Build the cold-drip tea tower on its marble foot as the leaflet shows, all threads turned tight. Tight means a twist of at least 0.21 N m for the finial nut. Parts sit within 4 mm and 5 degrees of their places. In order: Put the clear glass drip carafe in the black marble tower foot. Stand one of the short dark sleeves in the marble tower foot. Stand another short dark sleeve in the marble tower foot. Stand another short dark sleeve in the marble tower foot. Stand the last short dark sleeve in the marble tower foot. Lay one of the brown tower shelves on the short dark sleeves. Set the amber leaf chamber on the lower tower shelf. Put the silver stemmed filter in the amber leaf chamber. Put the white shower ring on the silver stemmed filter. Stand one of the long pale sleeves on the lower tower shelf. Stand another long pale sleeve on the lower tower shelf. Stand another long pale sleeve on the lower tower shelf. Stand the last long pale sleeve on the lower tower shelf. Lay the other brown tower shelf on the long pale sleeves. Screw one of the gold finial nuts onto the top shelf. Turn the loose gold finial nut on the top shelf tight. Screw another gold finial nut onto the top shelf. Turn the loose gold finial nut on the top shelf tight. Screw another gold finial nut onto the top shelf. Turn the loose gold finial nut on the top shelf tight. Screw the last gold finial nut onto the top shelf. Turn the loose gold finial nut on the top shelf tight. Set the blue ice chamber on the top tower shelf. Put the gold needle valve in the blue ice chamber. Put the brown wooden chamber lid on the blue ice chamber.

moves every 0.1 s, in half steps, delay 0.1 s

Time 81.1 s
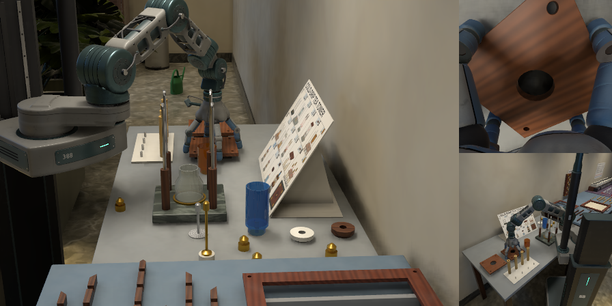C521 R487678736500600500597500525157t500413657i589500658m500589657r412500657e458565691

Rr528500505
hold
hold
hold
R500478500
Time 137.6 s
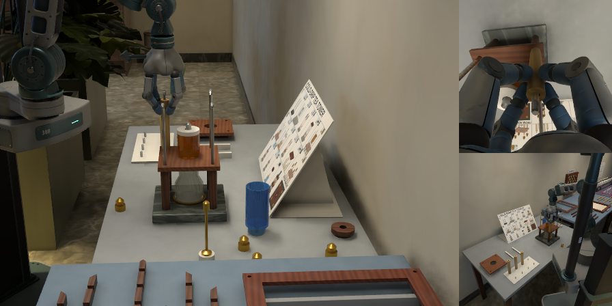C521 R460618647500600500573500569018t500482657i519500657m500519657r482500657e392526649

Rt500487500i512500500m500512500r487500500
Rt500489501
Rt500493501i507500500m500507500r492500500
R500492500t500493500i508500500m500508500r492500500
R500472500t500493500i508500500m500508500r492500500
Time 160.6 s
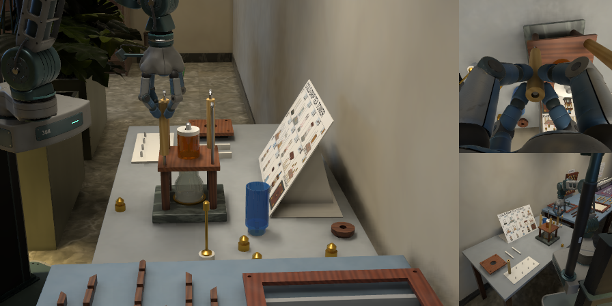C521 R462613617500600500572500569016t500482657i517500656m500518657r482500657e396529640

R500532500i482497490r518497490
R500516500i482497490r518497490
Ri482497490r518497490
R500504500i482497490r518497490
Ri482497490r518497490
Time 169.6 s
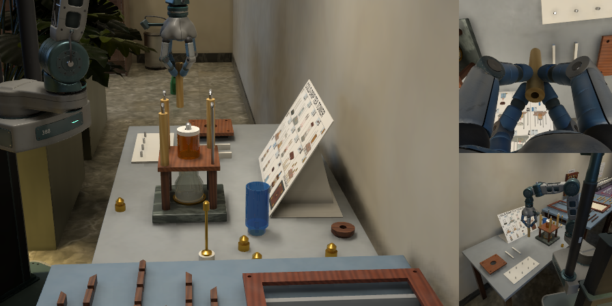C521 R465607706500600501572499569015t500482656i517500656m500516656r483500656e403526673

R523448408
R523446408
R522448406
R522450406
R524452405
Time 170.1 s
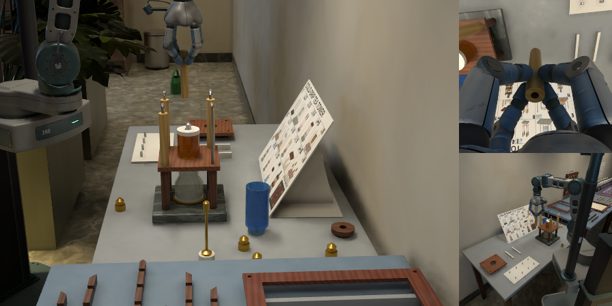C521 R471592681500600501572499569015t500482656i517500656m500516656r483500656e400526664

R525454407
R526456406
R529460407e533506497
R528464409e538508498
R530468413
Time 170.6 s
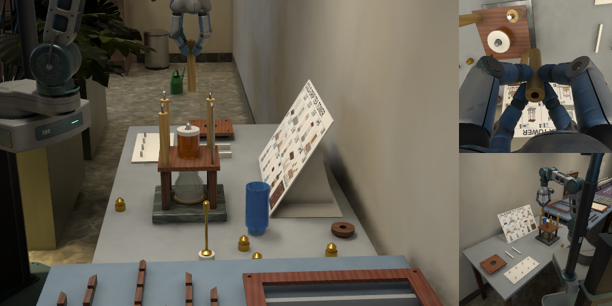C521 R477581656500600500572500569015t500482656i517500656m500516656r483500656e405527659

R533472402
R536478396
R540482402
R538490413
R532498424
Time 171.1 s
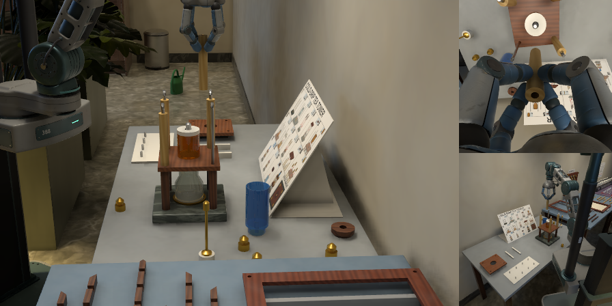C521 R487574631500600501572500569015t500482656i517500656m500516656r483500656e421535651

R525508444
R519516466
R511512482
hold
hold
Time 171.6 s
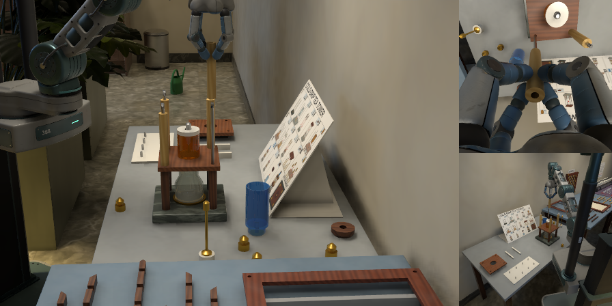C521 R491576619500600500572500569015t500482656i517500656m500516656r483500656e433546643

R501500502
hold
hold
R500502500
R503506501
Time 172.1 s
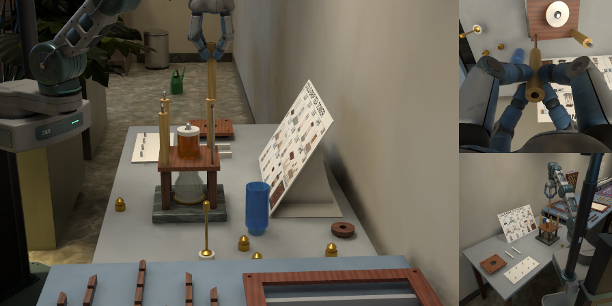C521 R492576619500600500572500569015t500482656i517500656m500516656r483500656e433546643

R502508499
R500508500
R500508500
R500510500i486501492m500484491r514501492
R500510500i486501492r514501492
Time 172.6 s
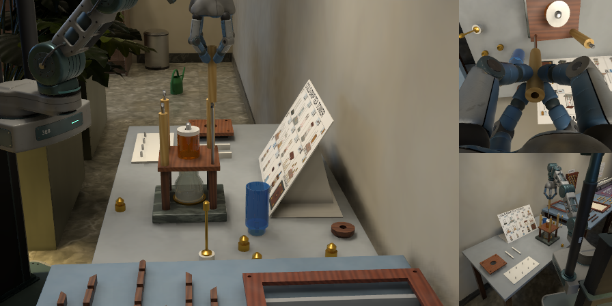C521 R492578620500600500572500569015t500482656i517500656m500516656r483500656e431544643

R498508501i486501492r514501492
R500508500i486501492r514501493
R500510500i486501492r514501493
R500510500i486501493r514501493
R500508500i486501493r514501493
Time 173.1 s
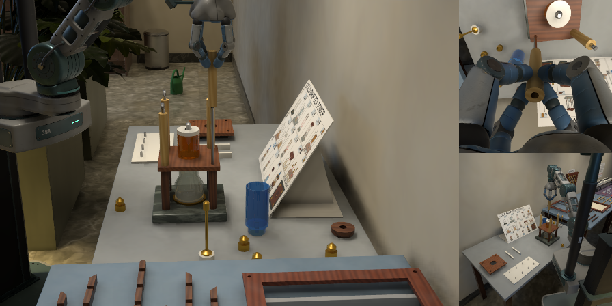C521 R492581620500600500572500569015t500482656i517500655m500516656r483500656e429543644

R500510500i486501493r514501493
R499510498i486501493r514501493
R500500500i486501493r514501493
Ri486501493r514501493
Ri486501493r514501493
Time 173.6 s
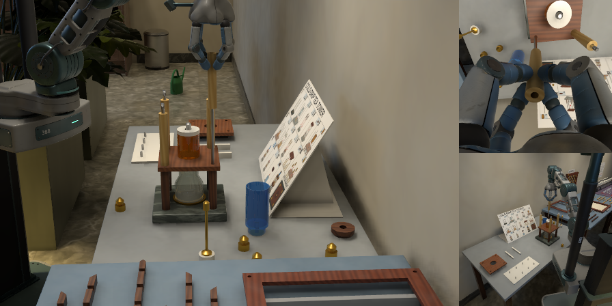C521 R492582620500600500572500569015t500482656i517500656m500516656r483500656e428542644

Ri486501493r514501493
R499500498i486501493r514501493
Ri486501493r514501493
Ri486501493r514501493
R500498500i486501493r514501493
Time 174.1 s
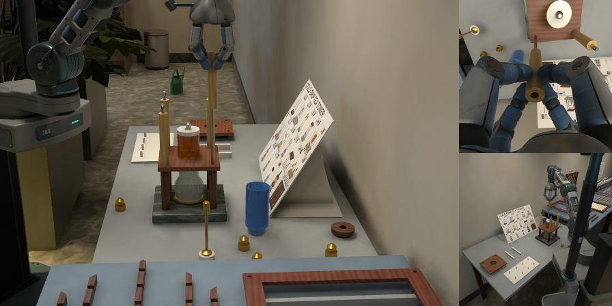C521 R492582620500600500572500569015t500482656i517500656m500516656r483500656e428542644

R500496500i486501493r514502493
Rt500510495i486502493r514502493
Ri486502493r514502493
Ri486502493r514502493
Ri486502493r514502493
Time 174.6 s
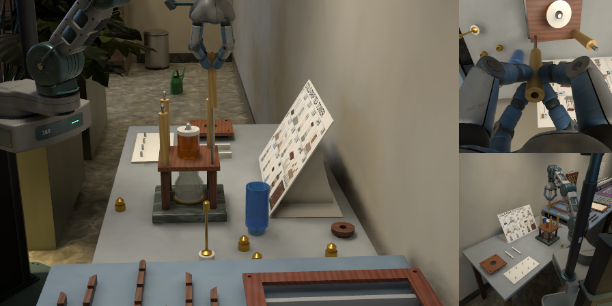C521 R492582620500600500572500569015t500482656i517500656m500516656r483500656e429542644

Ri486502493r514502493
R499500498i486502493r514502493
Ri486502493r514502493
R499502498i486502493r514502493
R499504498i486502493r514502493
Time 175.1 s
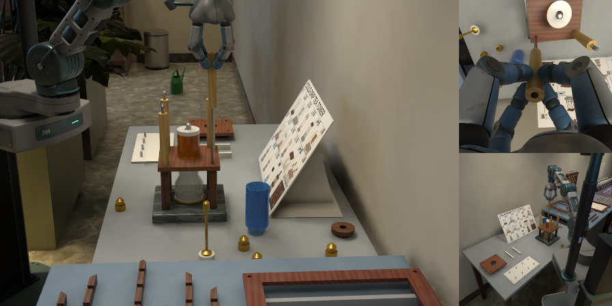C521 R492582619500600500572500569015t500482656i517500656m500516656r483500656e429542643

R500506500i486502493r514502493
R500506500i486502493r514502493
R498504501i486502493r514502493
Ri486502493r514502493
R500500500i486502493r514502493
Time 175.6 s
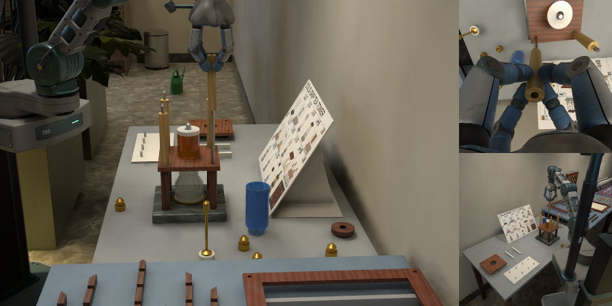C521 R491583619500600500572500569015t500482656i517500656m500516656r483500656e428541643

Ri486502493r514502493
Ri486502493r514502493
R501518502i486502493r514502493
R501542502i486502493r514502493
R500566500i486502493r514502493
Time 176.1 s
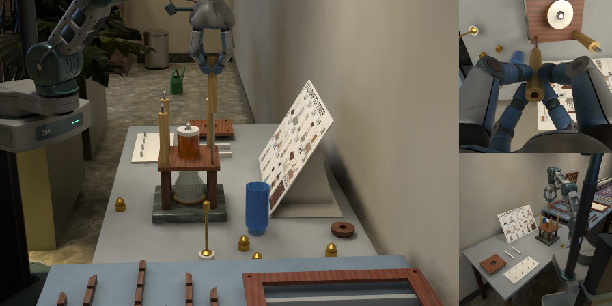C521 R492586620500600500572500569015t500482656i517500656m500516656r483500656e427541644

R500584500i486502493r514502493
R499592503i486502493r514502493
R500592500i486502493r514502493
R500582500i486502493r514502493
R500568500i486502493r514502493
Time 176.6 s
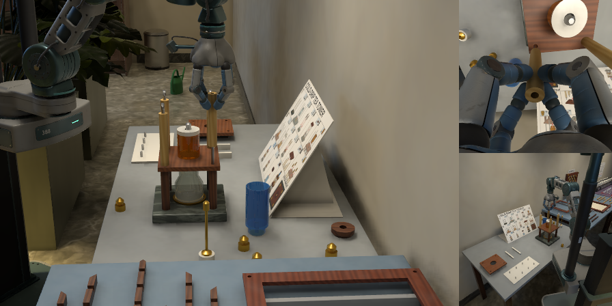C521 R492609620500600500572500569015t500482656i517500656m500516656r483500656e424539643

R498550501i486502493r514502493
R497536499i486502493r514502493
R500518500i486502493r514502493
R500506500i486502493r514502493
Ri486502493r514502493
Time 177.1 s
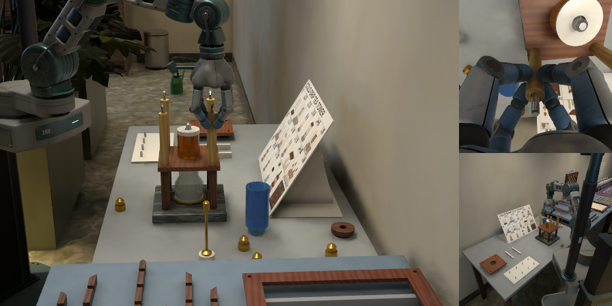C521 R492619620500600500572500569015t500482656i517500656m500516656r483500656e424540642

Ri486502493r514502493
Rt500509496i488502494m500487493r512502494
Rt500504498i495501497m500494497r505501497
R500500500t500499500i501500500m500501500r499500500
Rt500497500i503500500m500503500r497500500
